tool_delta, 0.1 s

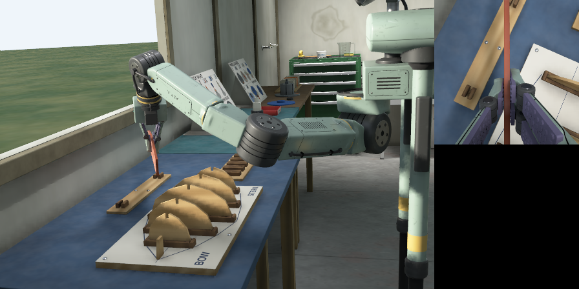R -197 307 1414, -8 91 41, 99 1 17, 5. Base. Camera 477, -1 22 98, 100 6 0

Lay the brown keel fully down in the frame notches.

R490508490511500474495 B500500500
